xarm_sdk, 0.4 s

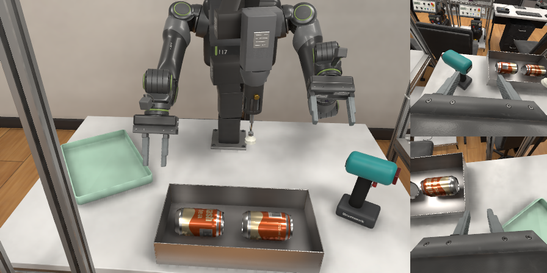R 761 -217 125, 53 -1 -85, -1 -100 0, 36. L 689 235 226, 85 0 -53, 0 -100 1, 80. Camera 1482 -18 657, -85 -8 -53, -8 100 -1
right.set_servo_cartesian([761.1, -217.4, 125.0, 179.9, -32.2, -0.4])
right.set_gripper_position(278)
left.set_servo_cartesian([689.1, 235.2, 226.3, 179.3, -58.1, 0.7])
left.set_gripper_position(617)

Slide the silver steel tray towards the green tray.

right.set_servo_cartesian([785.5, -189.6, 100.2, 179.9, -32.1, 0.1])
right.set_gripper_position(232)
left.set_servo_cartesian([688.8, 235.1, 226.0, 179.3, -58.2, 0.7])
